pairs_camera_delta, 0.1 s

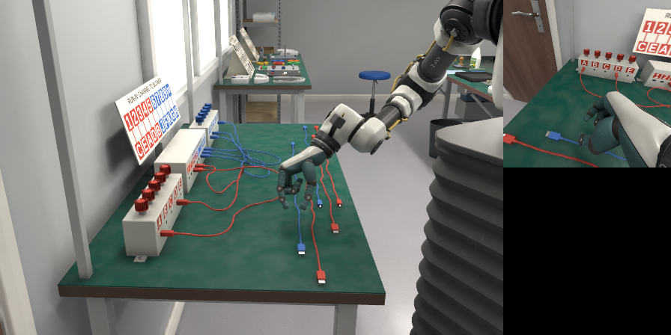R 97 81 1011, -5 98 -19, -99 -3 12, 12, tips 15 28 124, 16 66 126, 7 44 74, -10 40 66, -21 39 60. Base. Camera 507, -1 -94 -35

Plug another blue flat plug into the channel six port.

position x=+10 y=+3 z=-11 rotation rx=-0.4 ry=-3.1 rz=-0.9 grip=+1 thumb thumb_x=+0 thumb_y=+0 thumb_z=+0 index index_x=+0 index_y=+0 index_z=+0 middle middle_x=+0 middle_y=+0 middle_z=+0 ring ring_x=+0 ring_y=+0 ring_z=+0 little little_x=+0 little_y=+0 little_z=-1 | base forward=+0 left=+0 turn_left=+0.0
